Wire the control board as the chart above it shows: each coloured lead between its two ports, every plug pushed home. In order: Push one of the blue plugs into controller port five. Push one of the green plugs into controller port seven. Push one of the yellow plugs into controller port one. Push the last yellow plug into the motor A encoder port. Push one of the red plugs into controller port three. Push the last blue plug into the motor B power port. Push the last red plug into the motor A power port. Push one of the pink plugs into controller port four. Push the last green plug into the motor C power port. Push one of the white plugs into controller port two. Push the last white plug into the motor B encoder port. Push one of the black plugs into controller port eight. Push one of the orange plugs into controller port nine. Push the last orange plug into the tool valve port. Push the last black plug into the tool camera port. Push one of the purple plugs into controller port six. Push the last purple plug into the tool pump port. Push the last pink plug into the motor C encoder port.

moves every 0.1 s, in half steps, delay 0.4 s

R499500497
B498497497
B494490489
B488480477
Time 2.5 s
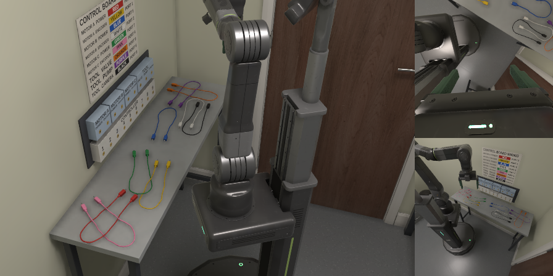C537 R520682601500600500474500597110e523621508

B482471466
B476463456
B471456448
B468451442
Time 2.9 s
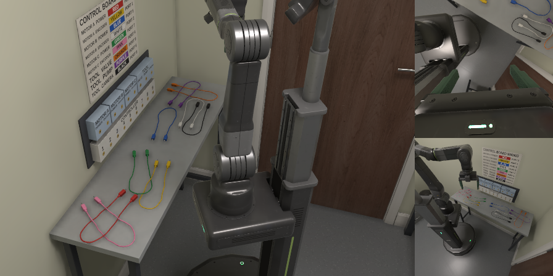C537 R524681605500600500478500597110e524621513

B465447438
B463445435
B463446434
B465448436
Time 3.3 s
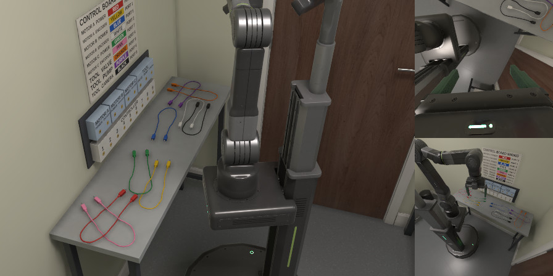C537 R544682627500600500493500600110e531621536

B467450441
R497498496 B471455447
B475462455
B480470464
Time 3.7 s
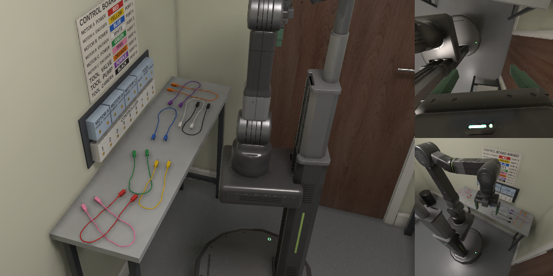C537 R575682650500600500512500599110e544621563

B486478474
B493487485
hold
hold
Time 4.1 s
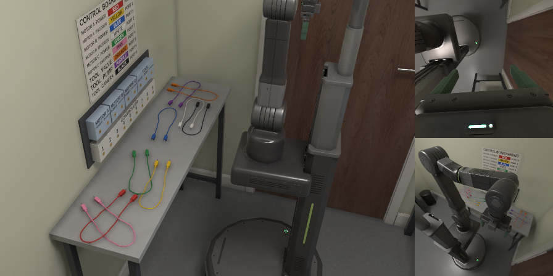C537 R600682663500600500526500597110e556621580

hold
hold
hold
hold
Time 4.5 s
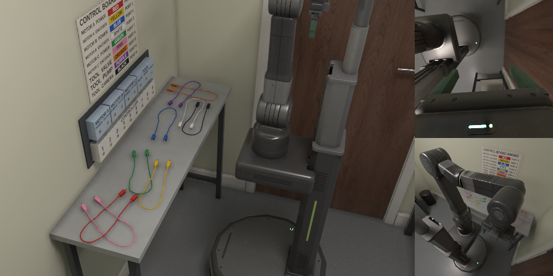C537 R604682664500600500529500596110e559621583

hold
R498502499
R498508499e500508500
R498518499e500520500
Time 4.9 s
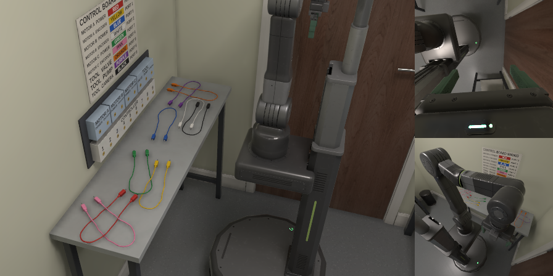C537 R604682664500600500529500596110e559621584

R498528499e500530500
R498536499e500536500
R498544499e500540500
R498550499e500542500
R498548499e500542500
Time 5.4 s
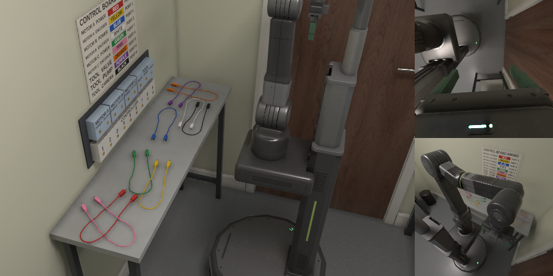C537 R604686664500600500529500596110e559625584

R498542499e500542500
R496540498e500542500
R496540498e500542500
R498542499e500542500
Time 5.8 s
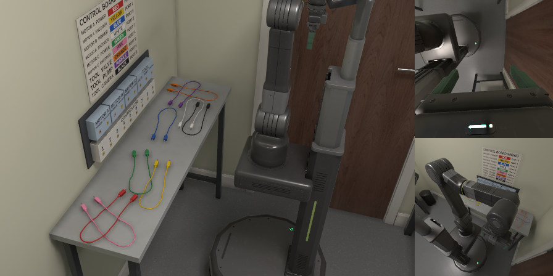C537 R604695664500600500529500596110e559631584

R498540499e500542500
R498540499e500542500
R498542499e500542500
R498542499e500542500
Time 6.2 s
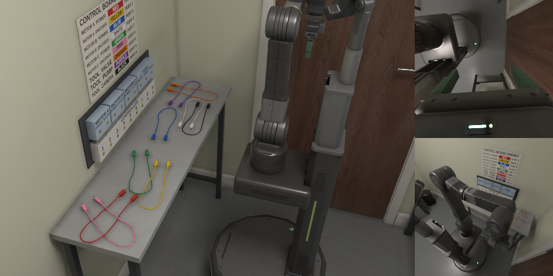C537 R604705664500600500529500596110e559643584

R498538499e500542500
R498538499e500542500
R498542499e500542500
R498542499e500542500
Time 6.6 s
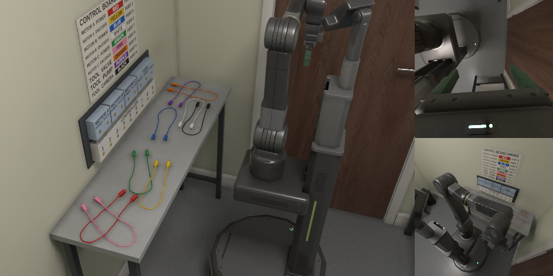C537 R604713664500600500529500596110e559650584

R499542497e500542500
R499540497e500542500
R498540499e500542500
R498540499e500542500
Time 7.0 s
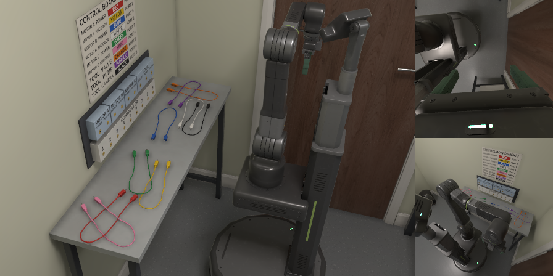C537 R604724664500600500529500596110e559661584

R498538499e500542500
R498528499e500542500
R498518499e500528500
Re500512500
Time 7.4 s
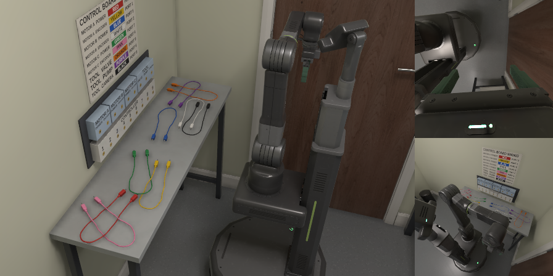C537 R604733664500600500529500596110e559670584

hold
hold
R467502500500498504460
R430504498503496508460
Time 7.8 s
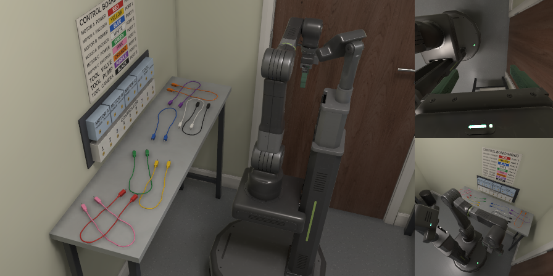C537 R604737664500600500529500596110e559677584

R397504498506496512460
R377504497504494515500
R368504497503492517500
R367504497504494520460
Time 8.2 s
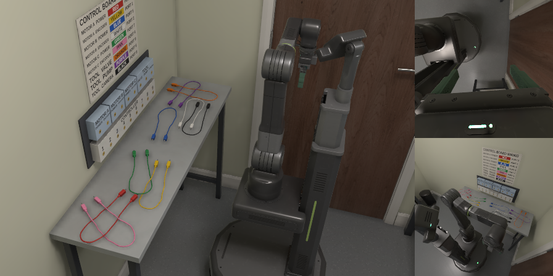C537 R597737664497600501527500596110e559677581

R367504497504494520460
R367504497504494520471
R366504498504494520500
R366504498504492520500
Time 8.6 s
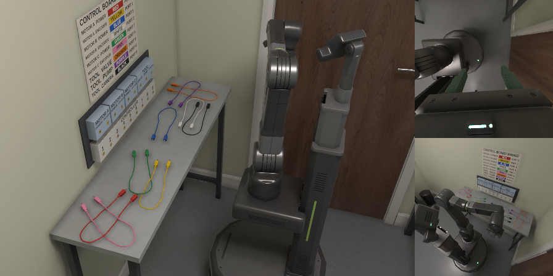C537 R570738664486599503523500597054e562679571

R366504498505492518500
R366504498503494517500
R366504498502494519500
R366504498502494519500
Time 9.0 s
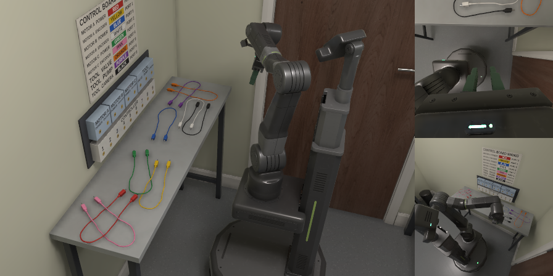C537 R541739663473596505518500598025e570679569

R366504498502494519500
R366504498501492521500
R366504498501492521500
R368504499502494519500
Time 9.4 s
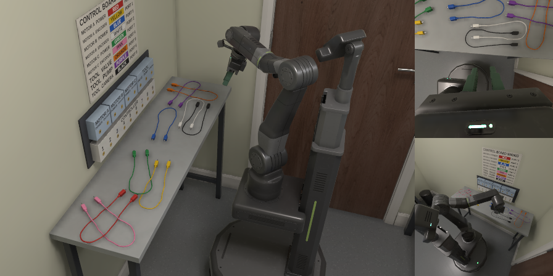C537 R512740663462592505513500599025e574678576

R377504499503494517500
R390504499503494517500
R411502500502496514500
R437500501501498512500
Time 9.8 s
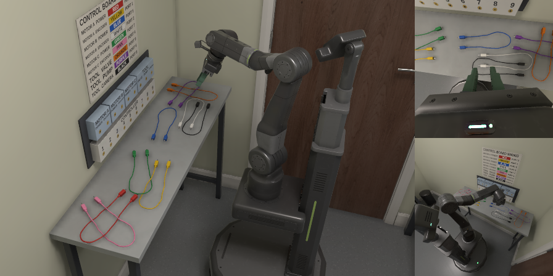C537 R484741662450587504508500600025e569676587

R467500500
hold
hold
hold
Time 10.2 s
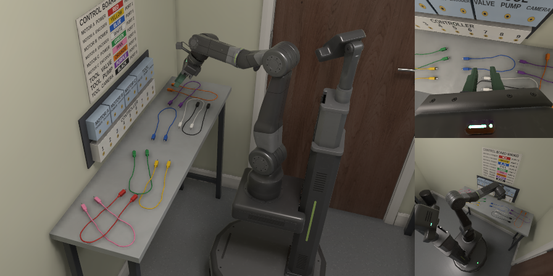C537 R464742662442582503505500600025e562676594

hold
R497516492499482497500
R494536484500464496500
R491554478501448494500
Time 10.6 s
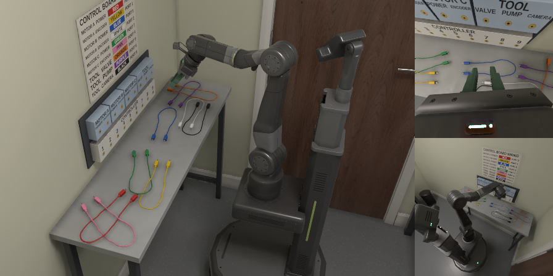C537 R463742662441581503505500600025e561676594

R490564473501438494500
R490570471501434494500
R489570468503432493500
R489568466505430494500
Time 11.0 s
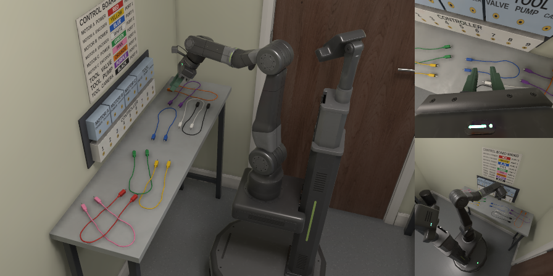C537 R462747660444582493487500599025e558676597

R491568467505430494500
R490570469505432494500
R489568468506434496500
R491564472506438496500
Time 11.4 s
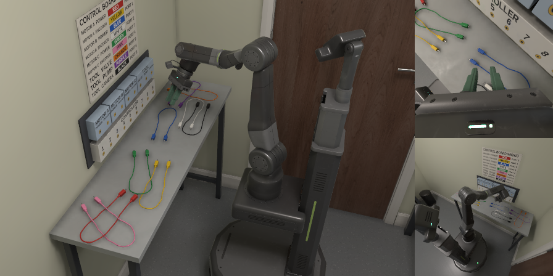C537 R460764652461586467435500576025e542679609

R492556474505444498500
R494544480505456498500
R497530483504468500500
R500516491502484501500
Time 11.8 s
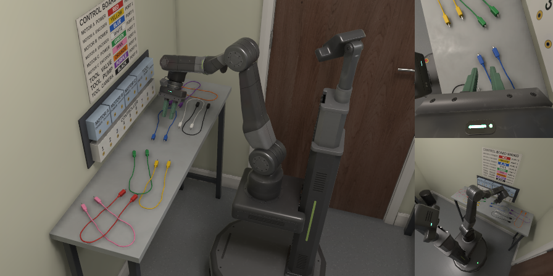C537 R457779646484588456407501536025e528684615

hold
R503498499500500500500
R501498498
hold
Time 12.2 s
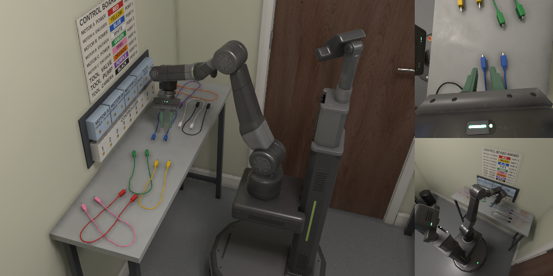C537 R456787643496590456401501511025e521687617

hold
R503498499
hold
hold
R501498498
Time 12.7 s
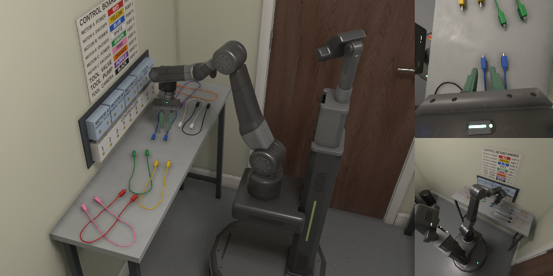C537 R456787642496590456401501511025e521687617

hold
hold
R502520487
R500542476
R501548474
R500538480
R502520487
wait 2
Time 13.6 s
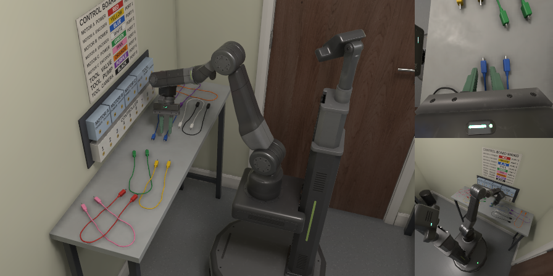C537 R456794639496590456401501511025e519688616

hold
R500500500500500500475
hold
hold
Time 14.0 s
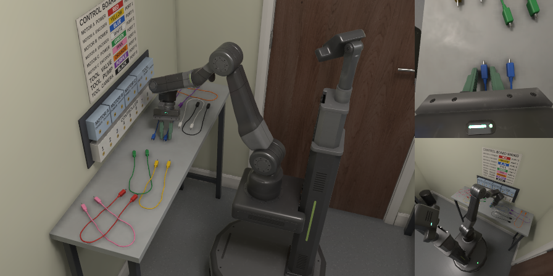C537 R456797637496590456401501511025e518688616

hold
hold
hold
hold
hold
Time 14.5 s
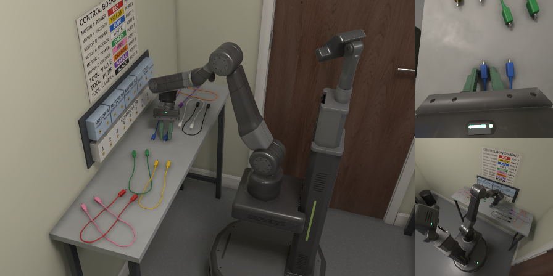C537 R456797637496590456401501511014e517688617

R503470512
R504436524500502500500
R504404524500516500500
R501384516500534500500
R500372504500550500500
R499372493500558500500
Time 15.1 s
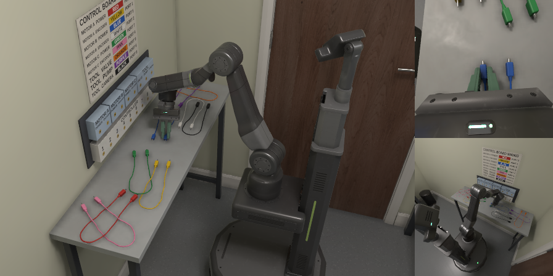C537 R456792639495590456401501511013e520687616

R495374491499562502500
R495380491496564505500
R495396491492566507500
R496416489489566510500
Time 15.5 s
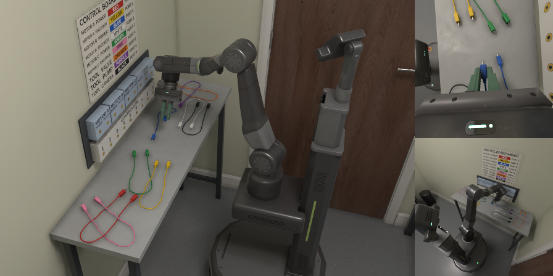C537 R456767642483590459408501539013e536680609

R493434488490566513500
R489454486494566513500
R484488482498566508500
R479524479499566502500
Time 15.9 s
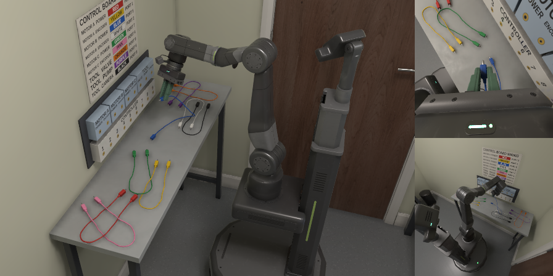C537 R455743640462587469437500578013e551677600

R469560477499566493500
R460588477500562487500
R449604482501548485500
R443606491498534486500
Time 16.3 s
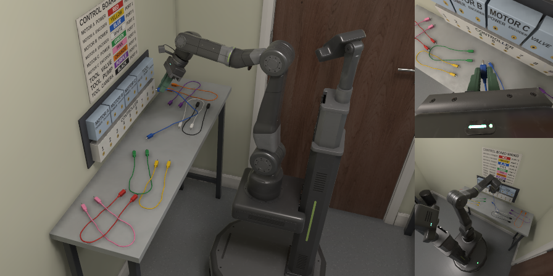C537 R452737637445583490482500598013e563676593

R439600502497520492500
R442586510497510496500
R449558514
R458532513500500500500
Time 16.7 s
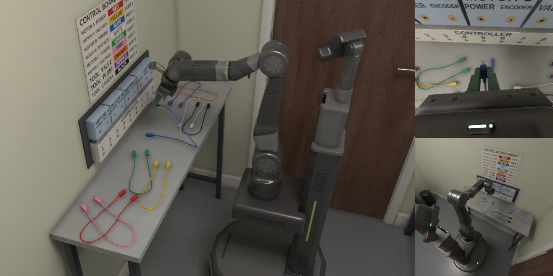C537 R442756633454588511523500597013e549677596

R478514509
R494502504
hold
R503498499
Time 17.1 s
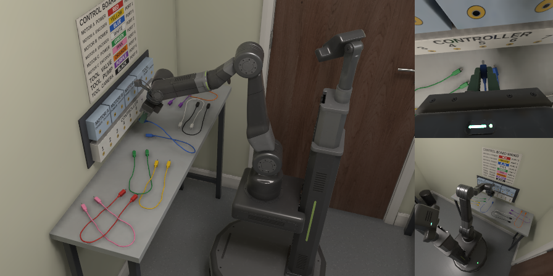C537 R430772635458590512530501596013e532680598

hold
R497498501
R494496504501500498500
R493498506
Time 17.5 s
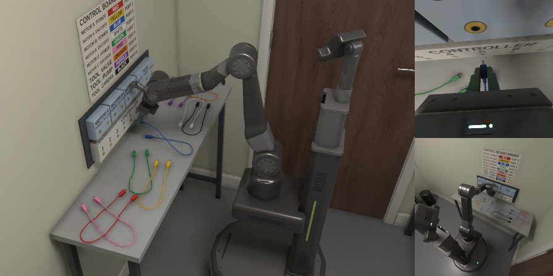C537 R428773636458590513529500596013e531681599

R492498503
R492498503
R492498503
R492498503
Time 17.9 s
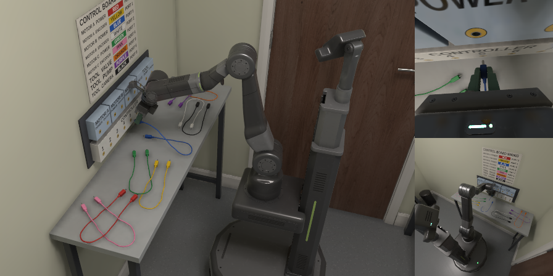C537 R427773636458590513529500596013e530681599

R490498502
R490498502500500500500
R488498503
R485498504
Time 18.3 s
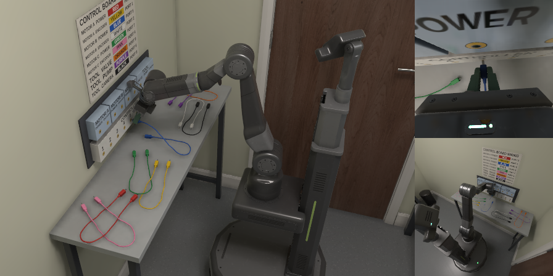C537 R425773637459590513529500596013e528682599

R485498504
R493498501
R501498498
hold
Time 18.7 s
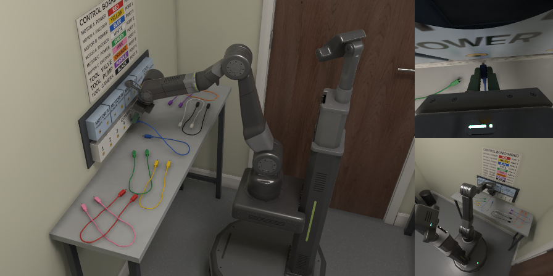C537 R423773637460591513530500596013e526683600

hold
R503498499499500502514
R501498498499500502512
R501498498500500500500
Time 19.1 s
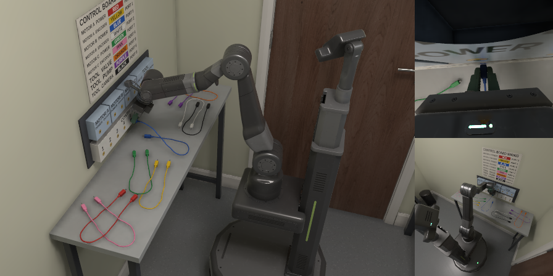C537 R423773637459590513530500596013e526683600

R503498499
R508488497
R519460492500502500500
R527444475500514500500
R527456444500538500500
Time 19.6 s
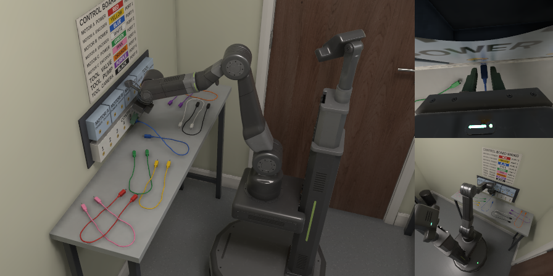C537 R423773637459590513530500595027e526682600

R521486419500558500500
R510512409502566501500
R502528412501570503500
R498538415499570502500
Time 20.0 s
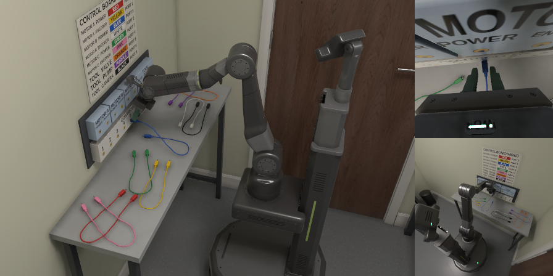C537 R427765633460590516538500593025e533680596

R497548423500566500500
R495562440500560500500
R493570463499546502500
R494562495499524502500
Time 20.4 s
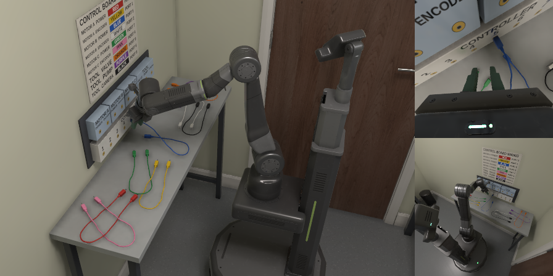C537 R429768614472590534577500563025e528682589

R496544514
R501520512
R503504504
hold
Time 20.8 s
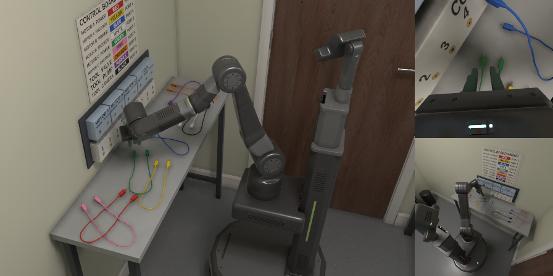C537 R427782603487589543596500529025e515688583

hold
hold
hold
R501498503
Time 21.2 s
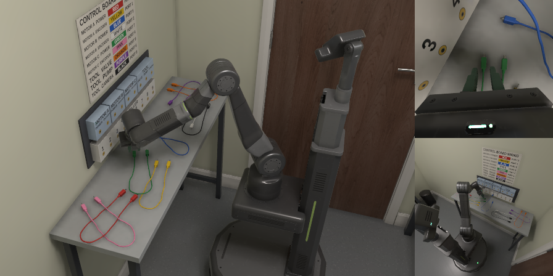C537 R426786605487590543596500528025e513688583

R503498504
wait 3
R497520512
R492542521498500499500
R493548523
